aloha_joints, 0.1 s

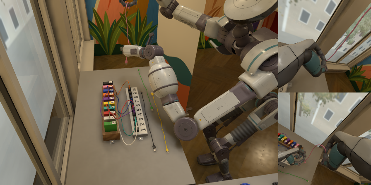R joints 125 59 -46 105 77 -108 37, 676 -357 509, 0 0 -100, 100 1 0, 0, tips 24 46 134, 28 66 136, 8 56 79. L joints 82 9 -52 112 28 -63 98, 686 -301 261, -1 -91 -42, -100 1 0, 0, tips 24 -50 134, 28 -66 136, 9 -56 78. Torso joints 369. Base. Camera 811 942 880, -12 -78 -61, -99 15 0
[1.432, 0.153, -0.901, 1.953, 0.486, -1.093, 1.716, 0.00, 0.024, -0.050, 0.134, 0.028, -0.066, 0.136, 0.009, -0.056, 0.078, 2.185, 1.028, -0.798, 1.828, 1.344, -1.877, 0.645, 0.00, 0.024, 0.046, 0.134, 0.028, 0.066, 0.136, 0.008, 0.056, 0.079, 0.369, 0.000, 0.000, 0.000]

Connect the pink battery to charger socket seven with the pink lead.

[1.432, 0.154, -0.901, 1.954, 0.485, -1.093, 1.716, 0.00, 0.026, -0.060, 0.128, 0.030, -0.056, 0.130, 0.009, -0.056, 0.078, 2.180, 1.029, -0.794, 1.830, 1.344, -1.873, 0.643, 0.00, 0.028, 0.071, 0.119, 0.033, 0.043, 0.119, 0.008, 0.056, 0.079, 0.370, 0.000, 0.000, 0.000]
